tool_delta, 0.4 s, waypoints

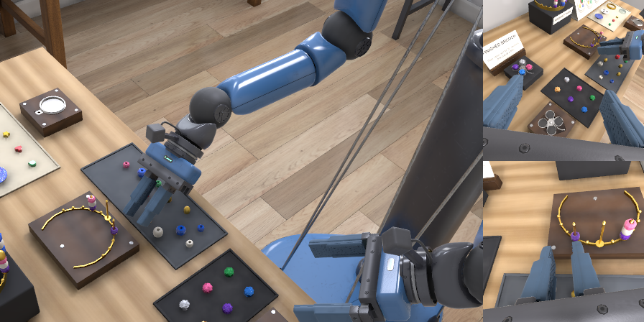R -79 806 627, -49 59 -64, -80 0 60, 23. L 175 638 410, -82 53 23, 27 0 96, 94. Base. Camera 861, 9 72 69, 99 -12 0

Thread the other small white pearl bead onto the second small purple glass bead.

R473455478546501467500 L500500501
